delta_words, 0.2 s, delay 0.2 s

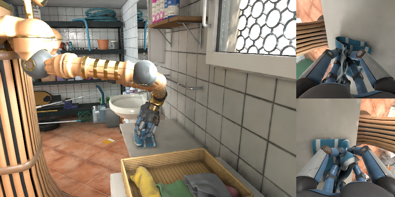R -48 550 1206, -42 90 -11, -80 -31 52, 13, tips 0 -16 177, 16 2 176, 1 17 176, -18 0 177. L -42 550 1350, -40 91 -11, 44 29 85, 6, tips 0 11 179, 17 -4 182, 6 -15 183, -10 0 180. Base. Camera 611, 0 25 97, 100 1 0

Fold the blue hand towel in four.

R down 9 near 1 tipnear 1 tipleft 3 close 13t500503498i496498498m498497498r505500498 L right 1 down 9 tipnear 1 tipleft 4 close 6t500492496i484504491m494518490r513500492 B500500500
